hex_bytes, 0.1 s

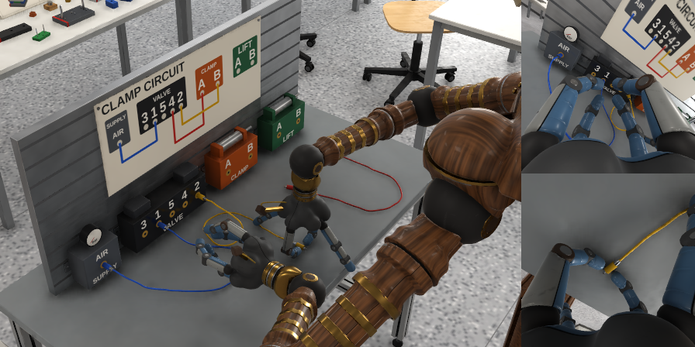R 112 1283 1353, 0 100 0, 59 0 80, 23, tips 0 -21 163, 146 0 157, 0 22 163, -146 0 158. L -115 1139 1229, -77 5 63, 7 -98 16, 30, tips 0 25 179, 24 0 179, 0 -25 179, -25 0 179. Base. Camera 1286, 0 61 79, 100 0 0

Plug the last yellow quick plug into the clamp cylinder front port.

7FC800809800800800E1B800800800800800800800800800800800800800800800800800800D86800800800800800800800800800800800800800800800
